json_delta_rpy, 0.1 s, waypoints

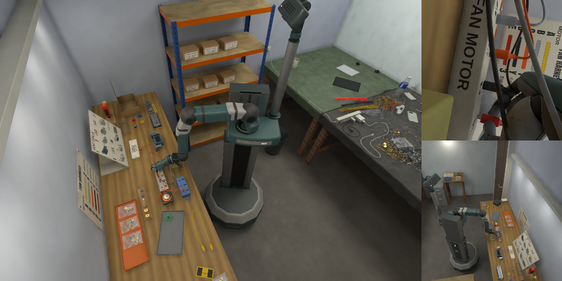R 171 -613 48, -37 -77 -52, 83 -52 18, 0, tips 16 35 107, 19 55 108, 6 45 63. Base. Camera 1029 -130 1311, -66 -6 -75, -9 100 0

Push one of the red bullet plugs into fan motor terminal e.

{"arm": {"position": {"x": -0.4, "y": 1.9, "z": -5.7}, "rotation": {"roll": 0.1, "pitch": 0.1, "yaw": 0.2}, "thumb": {"thumb_x": 4.7, "thumb_y": 23.3, "thumb_z": -16.2}, "index": {"index_x": 4.8, "index_y": -21.3, "index_z": -15.5}}, "base": {"forward": 1.0, "left": 0.0, "turn_left": 0.0}}
